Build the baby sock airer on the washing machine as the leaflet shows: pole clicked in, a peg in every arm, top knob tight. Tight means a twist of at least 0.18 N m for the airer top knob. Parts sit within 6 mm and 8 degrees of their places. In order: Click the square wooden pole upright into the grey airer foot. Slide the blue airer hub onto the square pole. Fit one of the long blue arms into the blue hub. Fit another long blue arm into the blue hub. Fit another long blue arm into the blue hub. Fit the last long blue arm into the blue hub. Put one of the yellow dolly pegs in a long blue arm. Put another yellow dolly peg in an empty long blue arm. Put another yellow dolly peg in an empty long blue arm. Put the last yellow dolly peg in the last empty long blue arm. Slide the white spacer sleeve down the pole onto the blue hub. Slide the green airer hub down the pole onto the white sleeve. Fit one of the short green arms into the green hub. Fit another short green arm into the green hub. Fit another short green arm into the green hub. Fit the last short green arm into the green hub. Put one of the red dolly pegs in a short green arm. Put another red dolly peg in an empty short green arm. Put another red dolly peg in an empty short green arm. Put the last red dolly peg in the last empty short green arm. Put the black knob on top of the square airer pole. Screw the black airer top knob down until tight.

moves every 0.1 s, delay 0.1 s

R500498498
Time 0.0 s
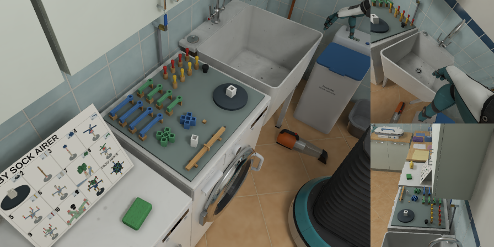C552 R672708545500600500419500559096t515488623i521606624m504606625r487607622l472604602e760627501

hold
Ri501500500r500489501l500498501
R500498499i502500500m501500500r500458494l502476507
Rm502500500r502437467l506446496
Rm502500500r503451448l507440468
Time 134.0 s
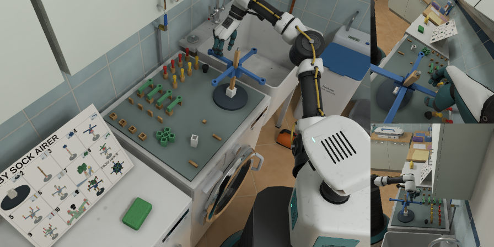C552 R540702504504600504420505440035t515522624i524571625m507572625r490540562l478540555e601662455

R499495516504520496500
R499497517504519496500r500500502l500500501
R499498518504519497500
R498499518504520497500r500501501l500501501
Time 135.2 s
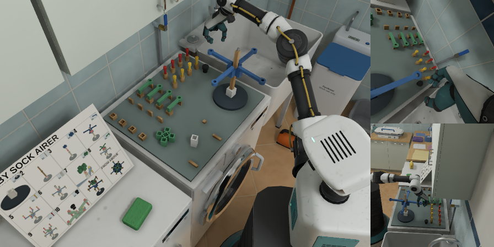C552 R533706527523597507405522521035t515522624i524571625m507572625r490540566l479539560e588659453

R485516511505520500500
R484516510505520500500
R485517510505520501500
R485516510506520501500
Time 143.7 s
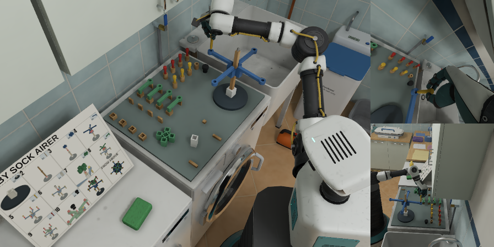C552 R526691514522597509452503588009t515533624i524555625m506558625r490543556l478541551e600656452

R501504498
R501504498
R501503498
R501502498
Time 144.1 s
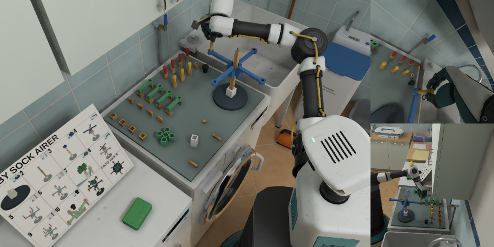C552 R526694514523597509452503588009t515533624i524555625m506558625r490543556l478541551e601658453

hold
hold
hold
R501505499
R501512499
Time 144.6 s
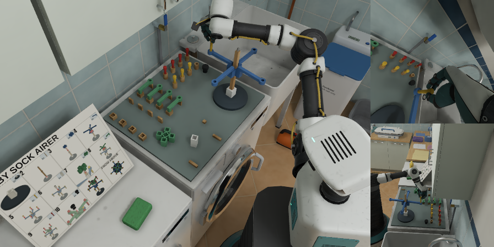C552 R526695514523597509452503588009t515533624i524555625m506558625r490543556l478541551e601659454

R501517499499500500500
R501518499
R501517498
R501513498
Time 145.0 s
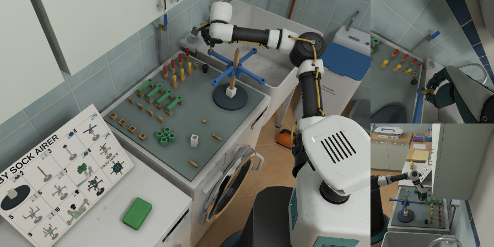C552 R526701514523597508452504588009t515533624i524555625m506558625r490543556l478541551e602665456

R502509500500502500500
R503505501500503500500
R503502500
hold
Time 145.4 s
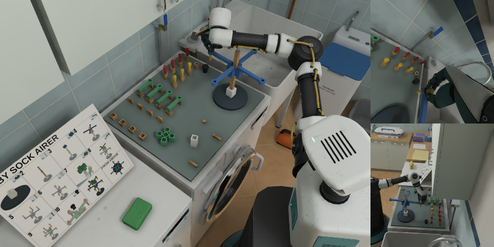C552 R526706515523597507454504589009t515533624i524555625m506558625r490543556l478541551e602670458

hold
hold
Rt499504499i500499500m500496498
R501497499t500499500i500499500m500499500
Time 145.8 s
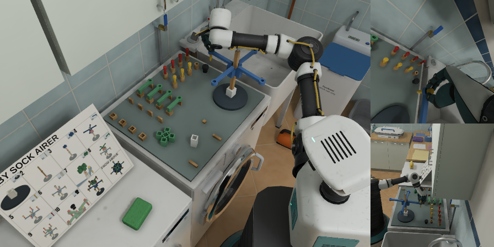C552 R527707515523597507455504589009t515533624i524555625m506558625r490543556l478541551e603670458

Rt500498500i500502500m500502500
R501495498t500496500i500505500m500504500
R501487498t500490500i500515500m500512500r500499502l500499502
R499480498500500501500i500515500m500512500r500499504l500499504
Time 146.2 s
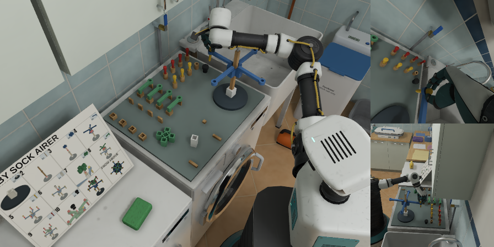C552 R527706515523597507455504589016t515529624i524558625m506562625r490543556l478541551e602670458

R487484498499501502500t500495500i500510500m500508500r500499503l500499503
R474497498498503504500m500502500r500499506l501499505
R465514500498503505500
R462528503498503506500r500499505l501499504
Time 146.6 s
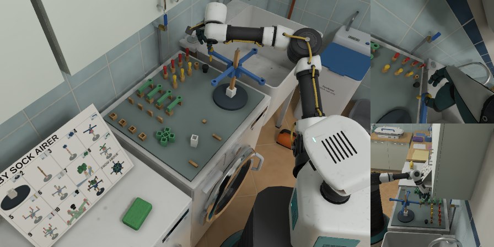C552 R520702514520598505457504590035t515522624i524571625m506571625r490541562l478539557e597658453

R463536506499503506500r500500502l500500502
R465538507500503506500r500500501l500500501
R468537506501503505500r500500501
R473534505501503505500
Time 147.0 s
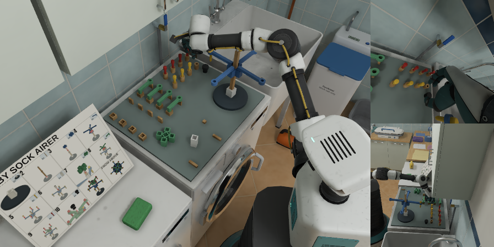C552 R504717517513599502460503592035t515522624i524571625m506571625r490540565l479539559e579655449

R480529504501503504500
R488521503
R495510501
hold
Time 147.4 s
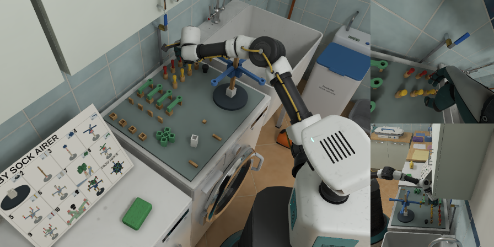C552 R496729519510600503463501593035t515522624i524571625m506571625r490540566l479539559e567659447

hold
hold
hold
R502508499
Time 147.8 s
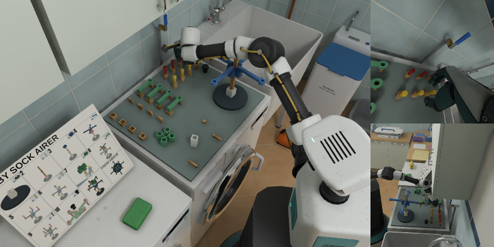C552 R496729519509600503463501593035t515522624i524571625m506571625r490540566l479539559e566660447

R502517499
R502522498500500501500
R502520498
R502517498
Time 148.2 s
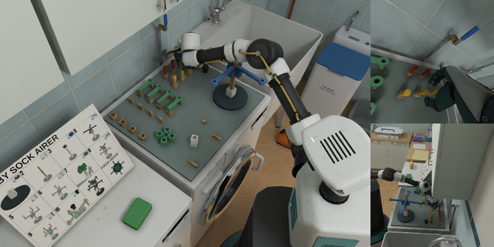C552 R496736519509600503463501593035t515522624i524571625m506571625r490540566l479539559e566662448

R502514498
R502509498
hold
hold
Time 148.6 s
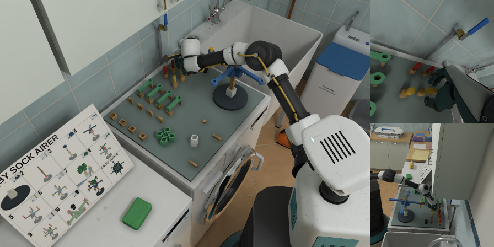C552 R496742519508600503463501593035t515522624i524571625m506571625r490540566l479539559e565665449

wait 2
Rt500505500i500495500m500495500
hold
Rt500505500i500495500m500495500
Rt500504500i500495500m500495500
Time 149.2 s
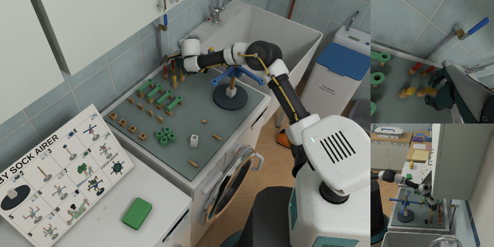C552 R496742519508600503463501593026t515526624i524567625m506567625r490540566l479539559e565665449

Rt500504500i500495500m500495500
Rt500504500i499495500m500495500
Rt500504500i499495500m500495500
Rt500504500i500495500m500495500
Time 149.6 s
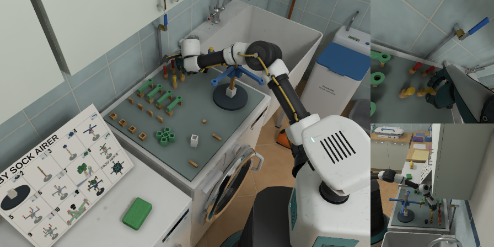C552 R496742519508600503463500593015t515531624i524561625m506561626r490540566l479539559e565665449

Rt500504500i500495500m500494500
Rt500502499i500499499m500499499
Rt500507498i499498499m500498498r500500499l500500499
Rt501511496i499496498m500496497r500500497l501500497
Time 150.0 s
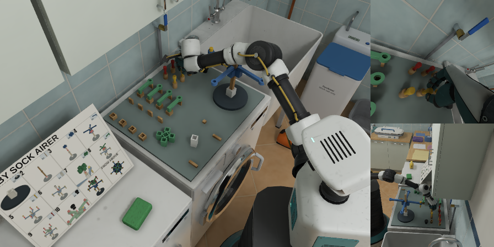C552 R496741519508600503463500593011t515532625i524558625m506558626r490540566l479539559e565665449

R501497498t501512496i499495498
R501492498t501511497i499494498m500494498r500500497l501501497
R502485498r500500497
R502478498r500500497l500500498
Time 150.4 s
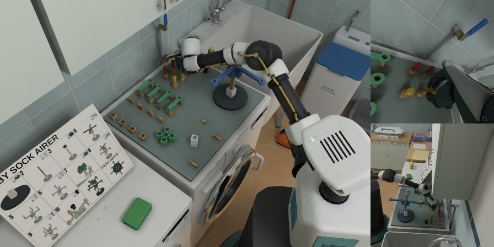C552 R496740519509600503463501593009t515534624i524558625m506558625r490540562l479540556e565664449

R502474498r500500497l500500498
R501474498
R501478498r500501497l500501498
R501486498
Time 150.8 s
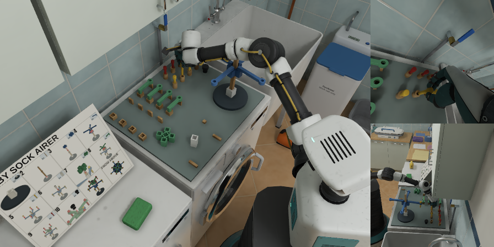C552 R496731519508600503463500593009t515534624i524558625m506558626r490540559l479540554e567661448

hold
Rr500501498l500501499
hold
R502498498
R503493495500502500500r499502499l500501499
R506484490500504500500
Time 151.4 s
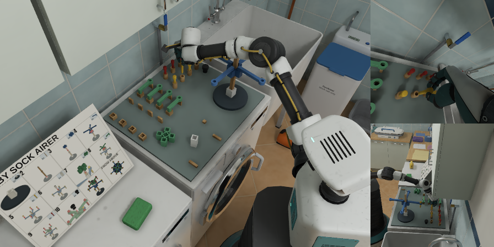C552 R496729519508600503463500593009t515534624i524558625m506558626r490542556l478541551e567660447

R510473482500506499500
R514465473500507499500
R517462466500508499500
R519462462500509499500
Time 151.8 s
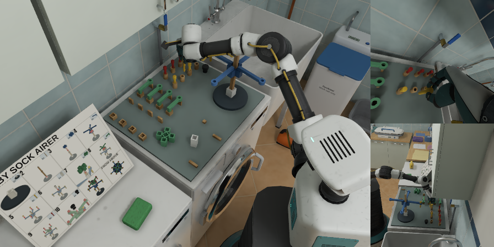C552 R499720513509600502470501595009t515534624i524558625m506558626r490543555l478542551e573654447

R521464461500509499500
R522465461499509499500
R523466461499509499500
R524466461500509499500
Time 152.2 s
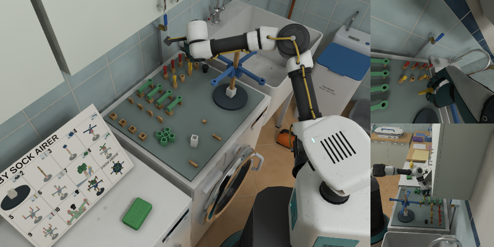C552 R507706498510599502482500598009t515534624i524558625m506558626r490543555l478542551e585647445

R526467460500508499500
R528469460500508500500
R529474460500509500500
R530481460501509500500
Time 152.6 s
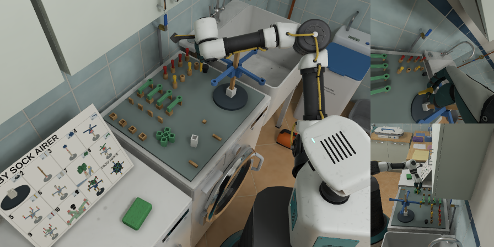C552 R517693483510600501493500600009t515534624i524558625m506558626r490543555l478542551e596640441

R527490465500508499500
R521498474499507499500
R512502484499505499500
R505502493
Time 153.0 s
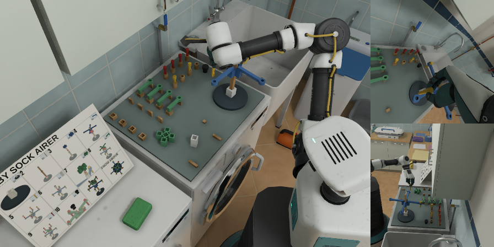C552 R527689469510600501504498600009t515534624i524558625m506558626r490543555l478542551e604637437

hold
R501499498
hold
hold
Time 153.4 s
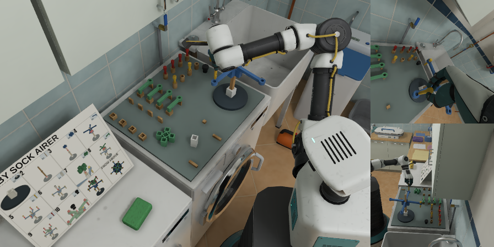C552 R529690468510599500506499600009t515534624i524558625m506558626r490543555l478542551e605637437

R501499499499500501500
R501501499498500503500
R501503499
R501504499
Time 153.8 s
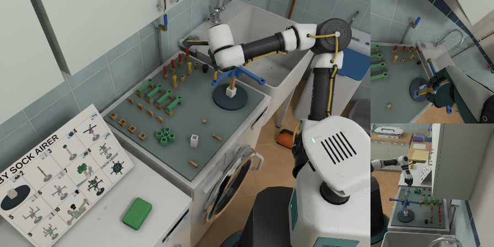C552 R529691468509600499507500600009t515534624i524558625m506558626r490543555l478542551e606639439

R501505498
R500504498
R500504498
R501504499
